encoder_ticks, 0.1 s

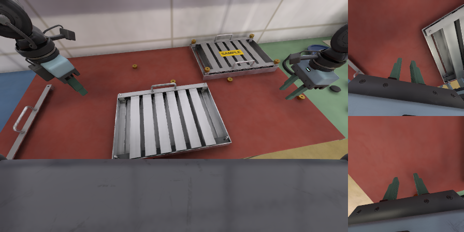R joints 108 69 -75 94 87 -95 -67, 503 -452 67, 0 1 -100, 100 2 0, 40. L joints 137 62 -101 112 -81 92 15, 465 321 123, 1 0 -100, -55 -83 0, 23. Torso joints 385. Base. Head 0 60. Camera 189 0 420, 50 0 -87, 0 -100 0
3278,2836,1196,3120,3040,962,1287,40,3603,2759,903,3325,1131,3092,2224,23,385,0,0,2048,2048,2731

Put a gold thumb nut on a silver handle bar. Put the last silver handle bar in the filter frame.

3294,2847,1175,3073,3035,975,1122,40,3608,2843,903,3322,1121,3120,2243,26,385,0,0,2048,2047,2730
